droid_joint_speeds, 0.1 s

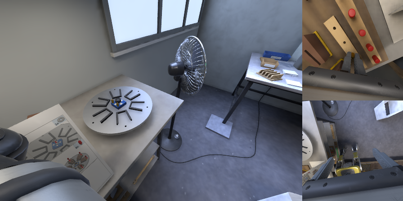R joints 149 32 -117 94 -42 97 -127, 375 -149 1286, 0 0 -100, 0 -100 0, 110. L joints 49 142 -129 94 -36 35 -146, -146 592 925, 0 0 -100, -82 -58 0, 10. Torso joints 469. Base. Head 28 41. Camera 115 40 1351, 67 36 -65, 47 -88 0

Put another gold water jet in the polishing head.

[0.00, 0.01, 0.00, 0.00, 0.00, 0.00, 0.00, 0.00, -0.06, 0.07, 0.07, 0.03, 0.01, 0.05, -0.01, 1.00, 0.001, 0.000, 0.000, 0.00, 0.00, 0.00]
